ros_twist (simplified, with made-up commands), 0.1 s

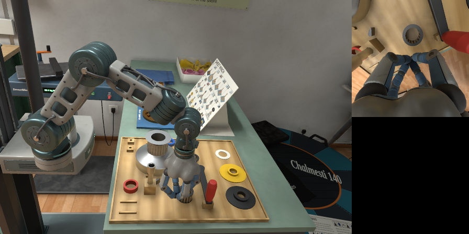R 499 -253 922, 1 0 -100, 25 -97 1, 2, tips 0 -11 157, 19 0 157, 0 10 157, -19 0 157. Base. Camera 374 -851 1550, 13 86 -50, 99 -9 10

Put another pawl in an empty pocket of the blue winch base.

twist: {linear: {x: -0.029, y: 0.171, z: 0.167}, angular: {x: 0.03, y: 0.05, z: 0.37}}
gripper: {position: 0.000}
thumb: {thumb_x: 0.000, thumb_y: 0.000, thumb_z: 0.000}
index: {index_x: 0.000, index_y: 0.000, index_z: 0.000}
middle: {middle_x: 0.000, middle_y: 0.000, middle_z: 0.000}
ring: {ring_x: 0.000, ring_y: 0.000, ring_z: 0.000}
cmd_vel: {linear: {x: 0.000, y: 0.000}, angular: {z: 0.00}}
